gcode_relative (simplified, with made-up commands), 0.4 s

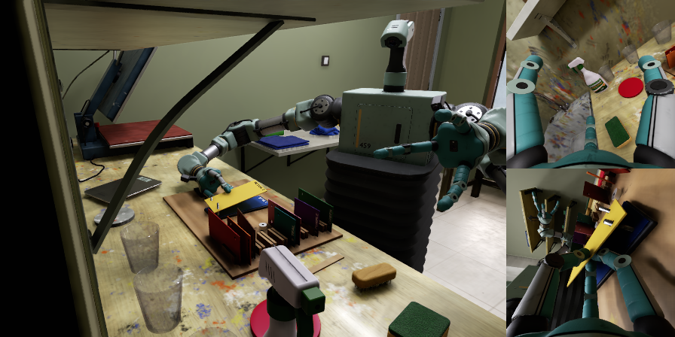R 449 -334 55, 21 97 -10, -24 -5 -97, 0, tips 0 -9 146, 6 4 146, -6 4 146. L 541 197 287, 91 -40 -8, -41 -90 -16, 142, tips 0 82 147, 71 -41 147, -71 -41 147. Base. Camera 1116 298 445, -74 -59 -32, -62 78 -1

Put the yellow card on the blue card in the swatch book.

T1 G91 G1 X4.3 Y-1.0 Z-4.4 A-4.4 B1.8 C0.0 S0.0
T1 M100 (thumb) 0.0 -14.3 6.5
T1 M100 (index) 15.6 9.8 10.0
T1 M100 (middle) -15.6 9.9 10.0
